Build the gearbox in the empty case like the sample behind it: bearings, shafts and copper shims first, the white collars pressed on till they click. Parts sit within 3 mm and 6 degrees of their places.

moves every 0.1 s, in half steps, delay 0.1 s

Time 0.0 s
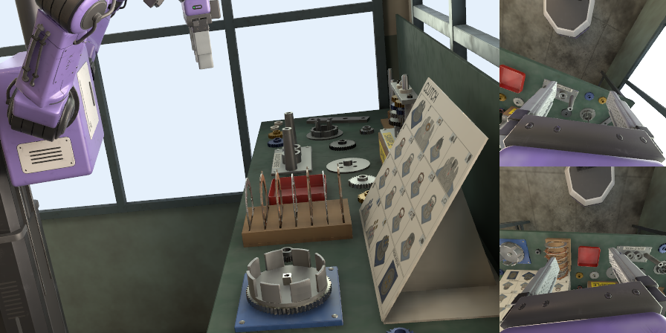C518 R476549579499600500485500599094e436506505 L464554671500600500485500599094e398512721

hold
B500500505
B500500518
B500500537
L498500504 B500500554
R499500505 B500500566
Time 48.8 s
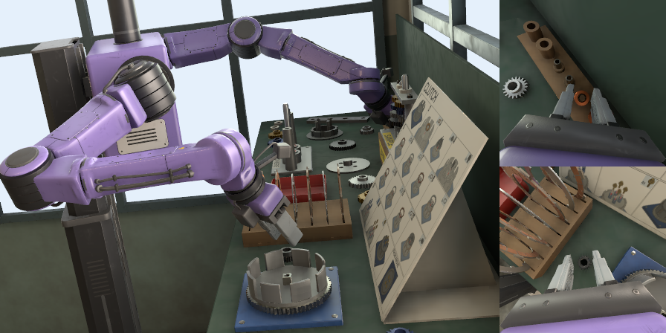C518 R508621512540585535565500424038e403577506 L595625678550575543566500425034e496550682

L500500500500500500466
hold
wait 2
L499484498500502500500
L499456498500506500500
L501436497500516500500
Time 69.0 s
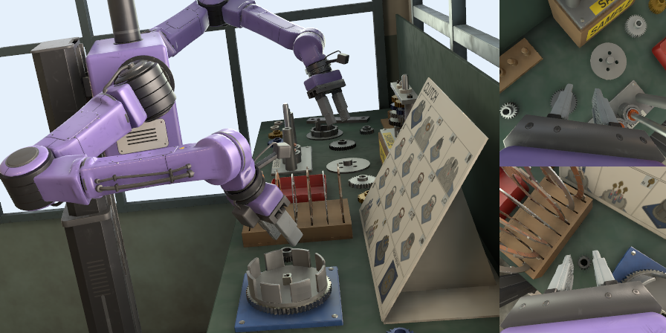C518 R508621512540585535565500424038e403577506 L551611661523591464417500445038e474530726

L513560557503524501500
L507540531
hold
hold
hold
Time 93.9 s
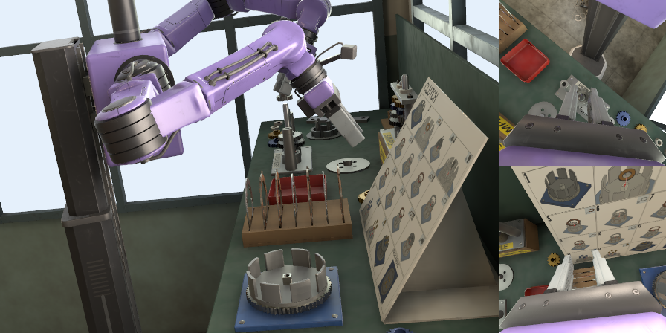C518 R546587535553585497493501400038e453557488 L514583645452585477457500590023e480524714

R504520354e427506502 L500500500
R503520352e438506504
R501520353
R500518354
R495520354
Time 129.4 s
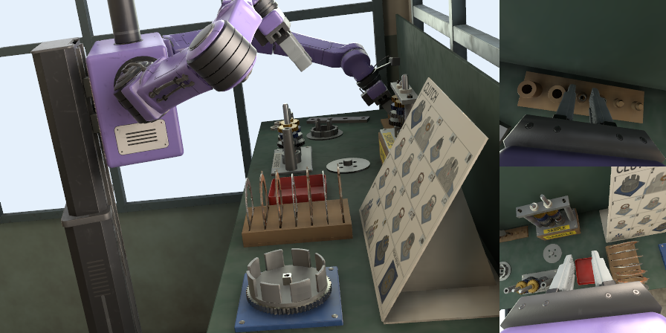C518 R528558583553585496492500400034e490536506 L597623696553585496493500400028e489553713

hold
hold
L500500500500500500472
hold
hold
hold
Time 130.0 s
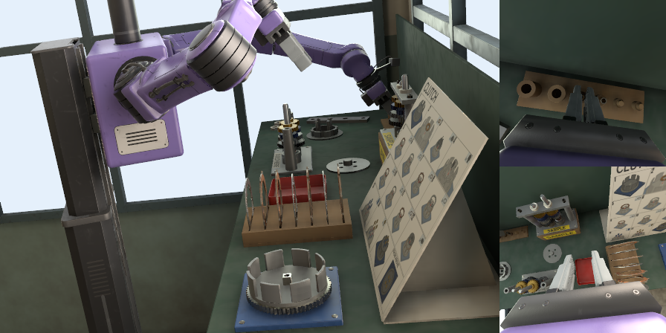C518 R528558583553585496492500400034e490536506 L597624696553585496493500400010e489553713

L500482500
L499448498
L483418491500506500500
L454402481500514500500
L422414470500520500500
L395432460500524500500
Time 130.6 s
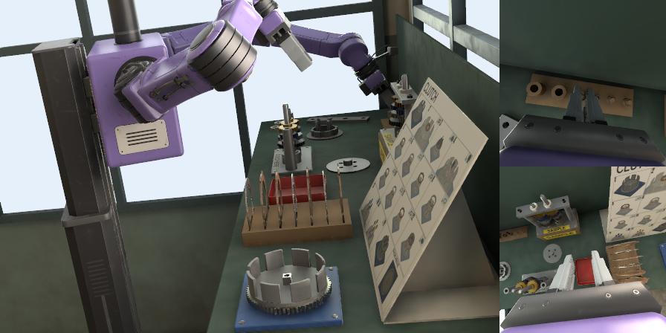C518 R529558583553585496492500400034e490536506 L595614695553585495490500400010e486546716

L379454453498526501500
L373466450499526503500
L370470449499526503500
L369472447499526503500
L367472448501526502500
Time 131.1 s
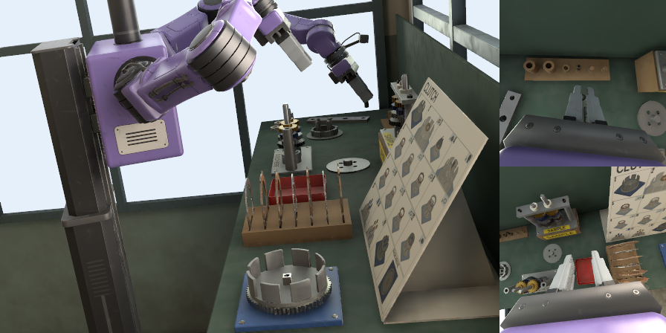C518 R528558583553585496492500400034e490536506 L572603686552585486474500403010e472534731

L367472448499526503500
L367472448499526503500
L367472448498526501500
L370474449500526500500
L373474450500526500500
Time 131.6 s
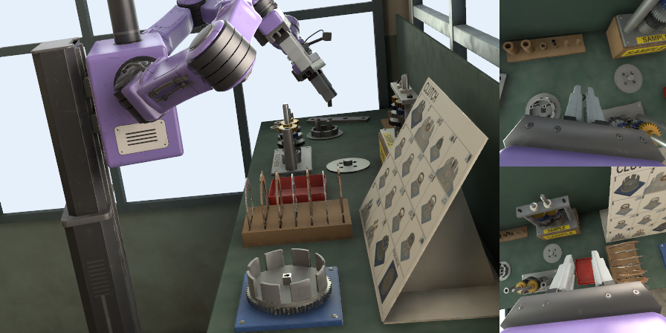C518 R528558583553585496492500400034e490536506 L546597676548585477457500410010e457531741

L388482457501524502500
L412494466499518503500
L443504478499512503500
L470508488
hold
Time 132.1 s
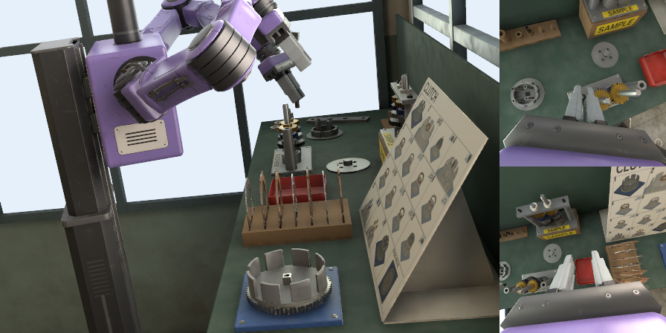C518 R528557583553585496492500400034e490536506 L525594668544585471445500417010e446531746

hold
hold
L492500510
L483500519
L479500527
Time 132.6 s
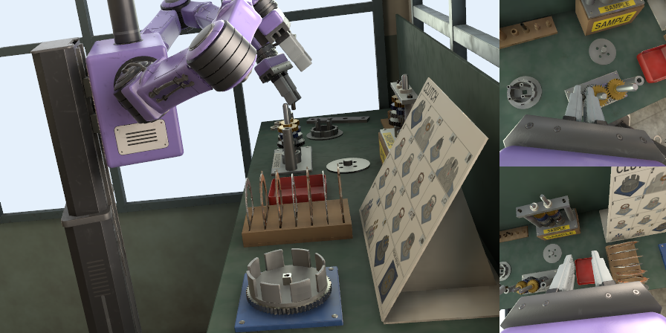C518 R528558583553585496492500400034e490536506 L523594668544585470444500417010e445532746

L479500524
L487502517
L493504509
L498508504
L498510501
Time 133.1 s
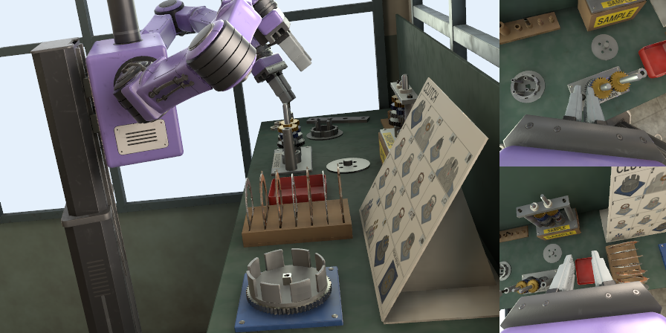C518 R528557583553585496492500400034e490536506 L520595672544585470444500417010e439535749

L498514501
L500516500
L500520500
L500520500
L500522500
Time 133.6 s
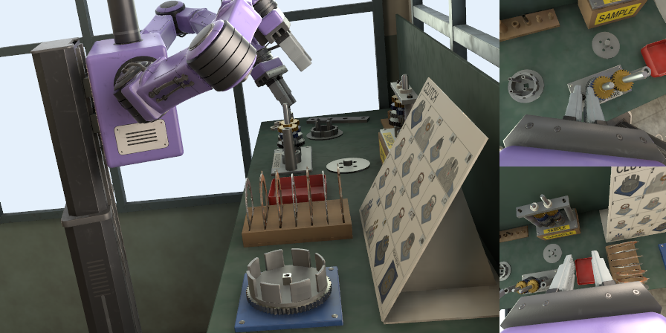C518 R528557583553585496492500400034e490536506 L520598672543585470444500417010e440536749

L500520500
L500520500
hold
hold
hold
L500514500501500502510
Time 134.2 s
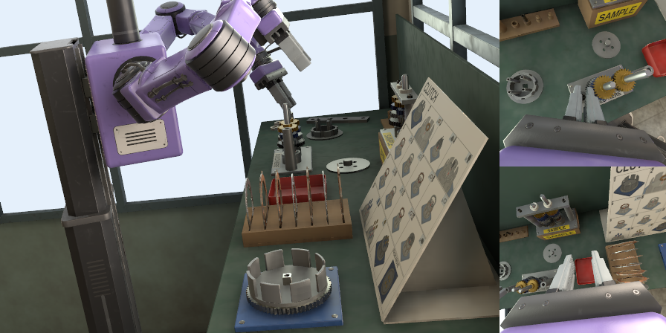C518 R528557583553585496492500400034e490536506 L520599672545584470444500417010e440537749

L500512500
L503504501
L501498502501500502500
L501492502507500512500
L499488503513500522500
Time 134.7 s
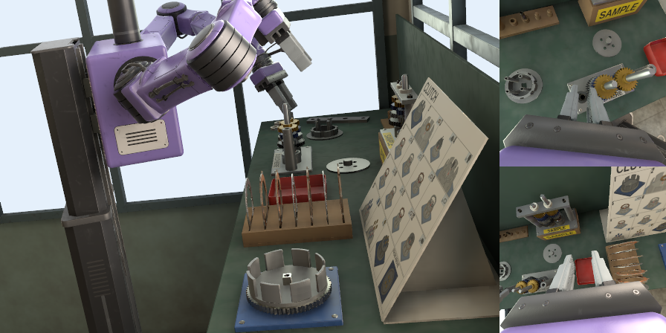C518 R528557583553585496492500400034e490536506 L520601672544585470444500417020e440537749

L498486501520500530500
L496488500521500532500
L496490500524500532500
L495492503524500532500
L495492503524500532500
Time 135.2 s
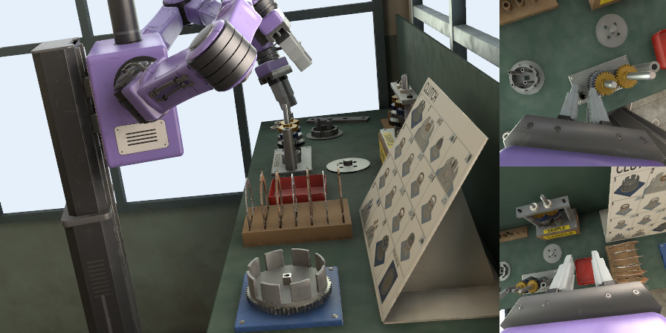C518 R528558583553585496492500400034e490536506 L519599672528594481444500417020e449528743

L495492503522500533500
L495492503522500533500
L495494503522500533500
L497496502516500523500
hold
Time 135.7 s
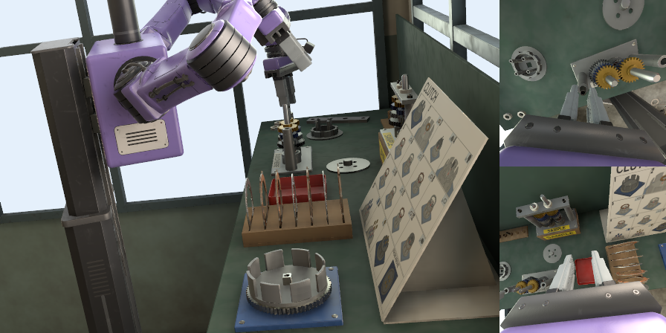C518 R528557583553585496492500400034e490536506 L518597673505600497444500417020e459520733

hold
hold
hold
hold
L501500497500500500486
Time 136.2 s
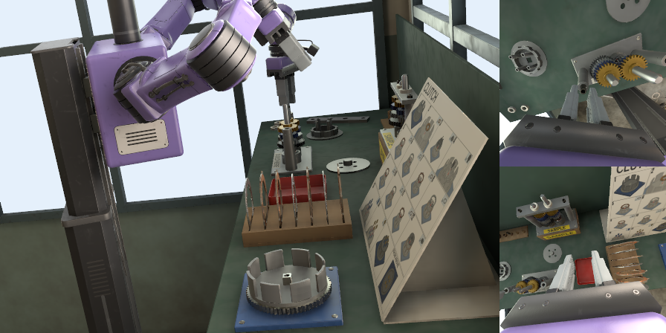C518 R528557583553585496492500400034e490536506 L518597673499600501444500417020e462518730

hold
hold
hold
L498504501
L500510500
L500518500
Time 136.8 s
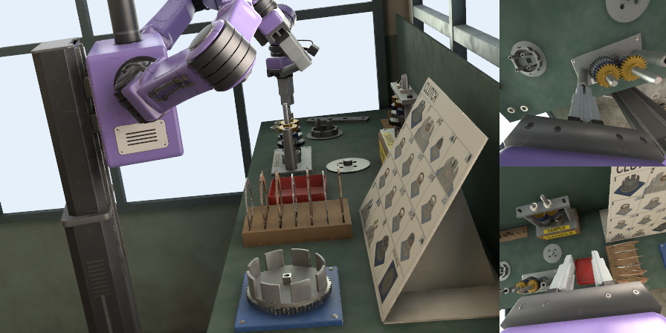C518 R528557583553585496492500400034e490536506 L518597673499600501444500417002e462518730

L500522500
L498526501
L499534503
L499534503
hold
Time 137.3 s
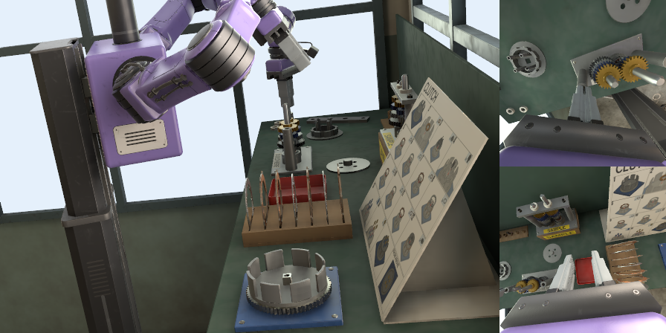C518 R528557583553585496492500400034e490536506 L518598673500600501444501417002e462519730

L499530503
hold
L499524503
L499512503
L499508503
L499506503
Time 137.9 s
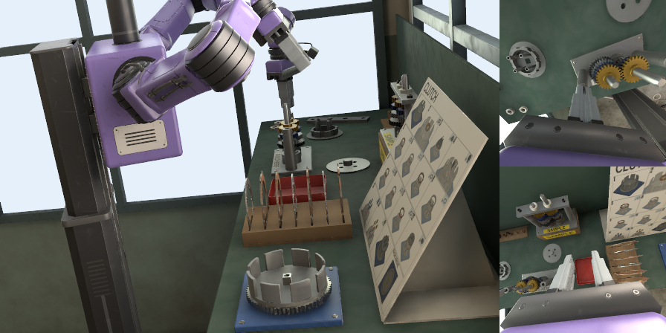C518 R528558583553585496492500400034e490536506 L518599673500600501444501417002e462519730

hold
hold
hold
L523486503498496497525
L548470506494492494500
L588476511492484486500
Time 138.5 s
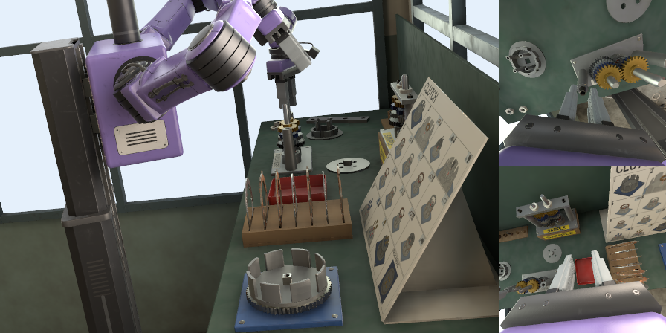C518 R528557583553585496492500400034e490536506 L519598673500600500444500417027e462519730

L616498515488478479500
L634524518487474475500
L643536522486474473500
L644540524488472472500
L644542524487472470500
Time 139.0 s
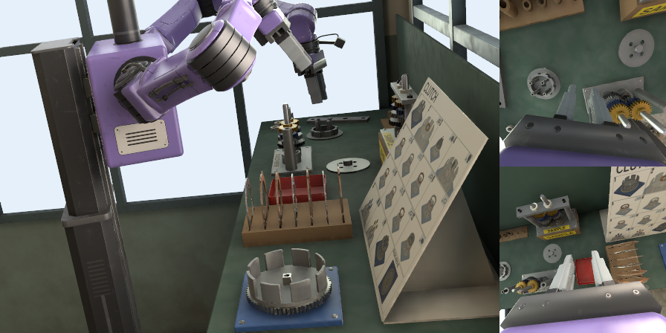C518 R528557583553585496492500400034e490536506 L543599676514599493458500409027e468523728

L644540524489472469500
L644540524491472468500
L645540526492472467500
L644540527492472467500
L644540527495472468500
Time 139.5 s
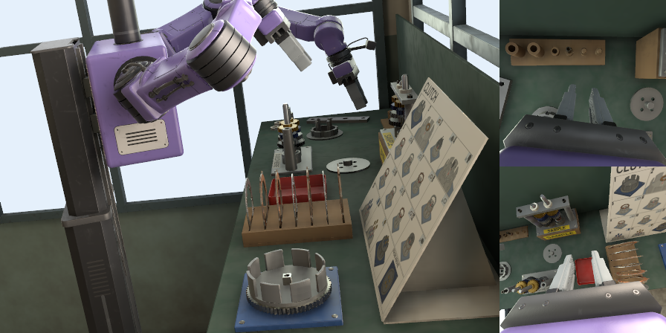C518 R528557583553585496492500400034e490536506 L572607681535593491476500403027e479533723

L635538524496474470500
L610540521496478474500
L578538514498484480500
L545526509
L521514504
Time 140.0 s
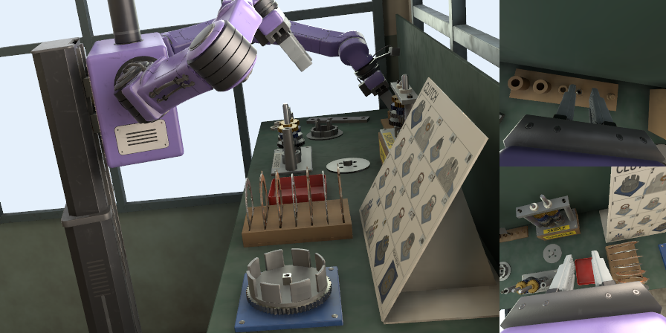C518 R529558583553585496492500400034e490536506 L595615686551586495492500400027e488546712

hold
hold
hold
L498510501499500498500
L498518504
L496532505
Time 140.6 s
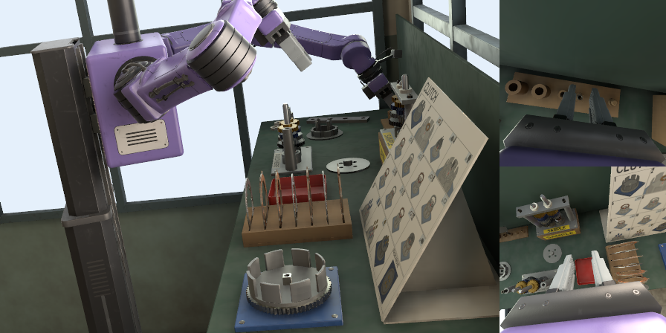C518 R528558583553585496492500400034e490536506 L597616686553585496492500400027e490548711

L498538504
L498536501
L500526500
hold
hold
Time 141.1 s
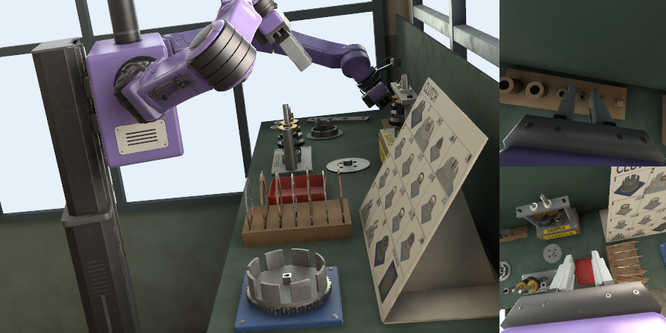C518 R528558583553585496492500400034e490536506 L596623686553585496492499400027e490551711

hold
hold
L500500500502500499472
hold
hold
hold
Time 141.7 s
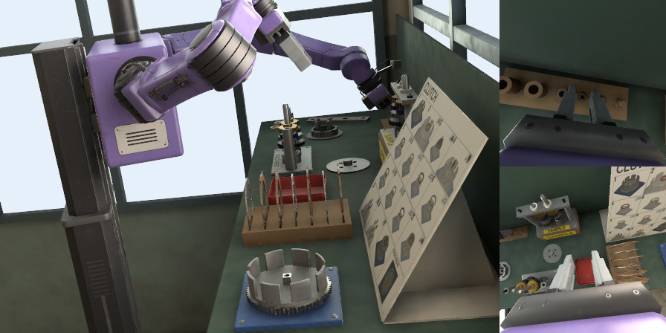C518 R528558583553585496492500400034e490536506 L596624686553584496493500400027e490552711

hold
hold
hold
hold
L499480498
L499448498e497466502
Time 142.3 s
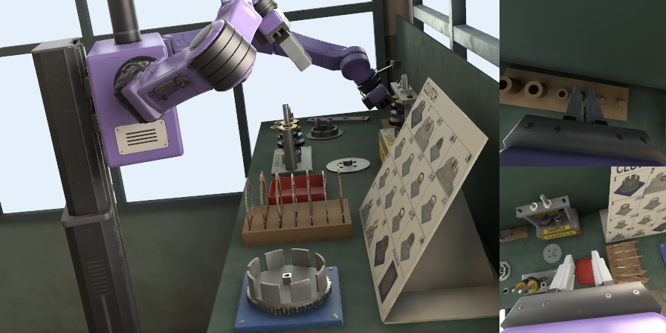C518 R528558583553585496492500400034e490536506 L596624686553584496492500400010e490552711

L489418486498500501500
L472408461
L450418432
L435440410
L426460398
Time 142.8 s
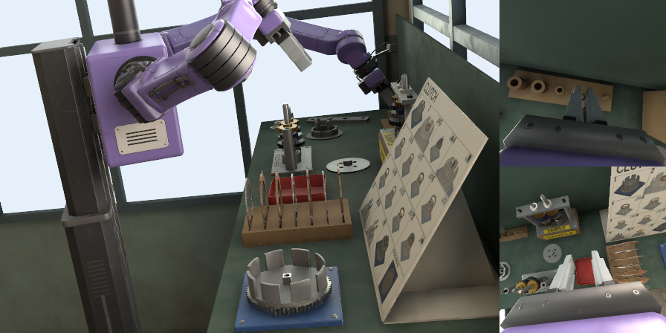C518 R528558583553585496492500400034e490536506 L593610681553584496493500400010e488542712

L421472391501500502500
L417478391
L414478393
L406478400
L399478408
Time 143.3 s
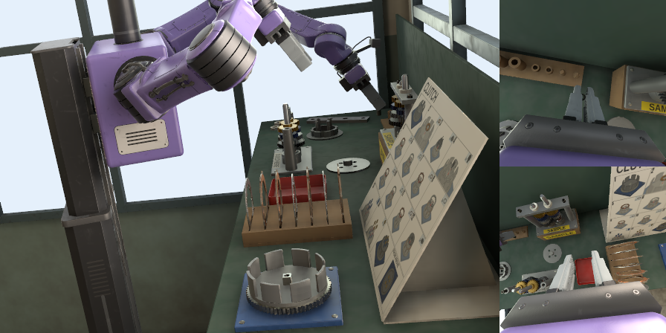C518 R528558583553585496492500400034e490536506 L577603660553585496493500400010e484529710

L392478415
L386478426e473444486
L381476436
L375478446
L370478454
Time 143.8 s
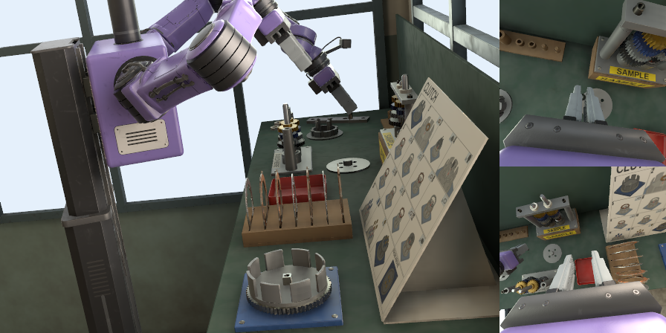C518 R528558583553585496492500400034e490536506 L555599643553584496493500400010e480518707

L369478459
L369478464
L371480467
L388486471
L412498478
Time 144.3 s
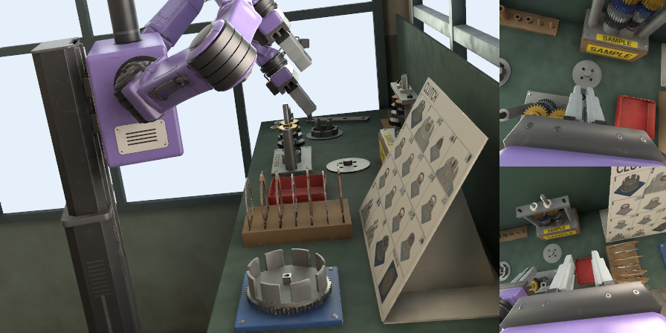C518 R528558583553585496492500400034e490536506 L529594635553584496493500400010e473509707

L442506485
L470508492
hold
hold
hold
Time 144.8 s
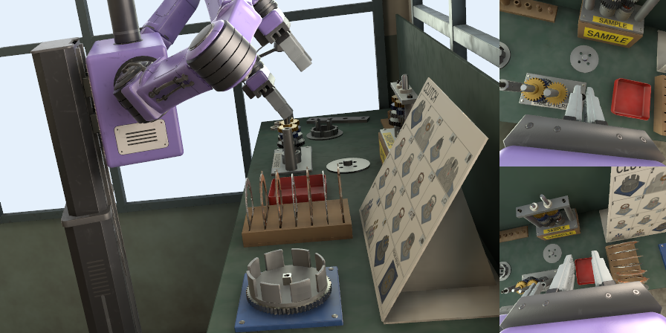C518 R528558583553585496492500400034e490536506 L517594632553585496493500400010e471507705

L500500500
hold
L501506502
L501512502
L500518500
L500520500e506500490
L500520500
